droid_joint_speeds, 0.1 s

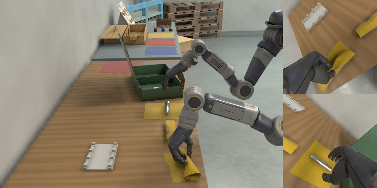R joints -23 41 16 92 -15 -95 1, 575 -116 952, -1 0 -100, 100 0 -1, 50, tips 15 14 124, 21 79 126, 4 79 125, -12 80 122, -28 81 109. L joints 47 59 -52 68 44 -94 1, 543 361 884, -41 2 -91, -91 3 41, 0, tips 20 -40 123, 21 -54 126, 4 -49 124, -12 -51 121, -28 -49 109. Torso joints 565. Base. Camera 621 1350 1542, 7 -92 -38, -100 -6 -4

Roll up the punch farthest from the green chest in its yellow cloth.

[0.00, 0.00, 0.00, 0.00, 0.00, 0.00, 0.00, 0.48, 0.000, 0.000, 0.000, 0.000, 0.000, 0.000, 0.000, 0.000, 0.000, 0.000, 0.000, 0.000, 0.000, 0.000, 0.000, 0.38, -0.41, -0.01, 0.74, -0.28, 0.25, 0.24, 1.00, 0.000, 0.000, 0.000, 0.000, 0.000, 0.000, 0.000, 0.000, 0.000, 0.000, 0.000, 0.000, 0.000, 0.000, 0.000, 0.000, 0.000, 0.000, 0.00]
